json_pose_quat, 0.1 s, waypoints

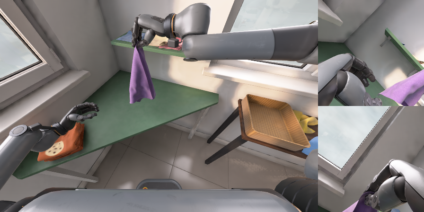R 571 88 1234, 27 58 -77, 36 68 64, 0, tips 15 40 124, 24 50 125, 6 53 126, -13 48 121. L 443 323 978, 28 -96 -8, -96 -28 1, 34, tips 17 -21 124, 26 -72 125, 6 -72 124, -15 -72 121. Base. Head 0 50. Camera 127 0 1397, 64 0 -77, 0 -100 0
{"right": {"position": [0.571, 0.088, 1.234], "rotation": [0.070, 0.220, 0.914, 0.334], "gripper": 0.000, "thumb": [0.015, 0.040, 0.124], "index": [0.024, 0.050, 0.125], "middle": [0.006, 0.053, 0.126], "ring": [-0.013, 0.048, 0.121]}, "left": {"position": [0.443, 0.323, 0.978], "rotation": [0.411, 0.591, -0.438, 0.539], "gripper": 0.034, "thumb": [0.017, -0.021, 0.124], "index": [0.026, -0.072, 0.125], "middle": [0.006, -0.072, 0.124], "ring": [-0.015, -0.072, 0.121]}, "base": [0.000, 0.000, 0.000], "head": [0.001, 0.881]}

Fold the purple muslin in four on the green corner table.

{"right": {"position": [0.573, 0.087, 1.234], "rotation": [0.093, 0.274, 0.899, 0.329], "thumb": [0.020, 0.070, 0.109], "index": [0.022, 0.032, 0.116], "middle": [0.006, 0.041, 0.120], "ring": [-0.012, 0.048, 0.121]}, "left": {"position": [0.439, 0.309, 0.979], "rotation": [0.408, 0.592, -0.438, 0.540], "gripper": 0.035, "thumb": [0.017, -0.022, 0.124], "index": [0.026, -0.073, 0.124], "middle": [0.006, -0.073, 0.124], "ring": [-0.015, -0.072, 0.120]}, "head": [0.007, 0.879]}
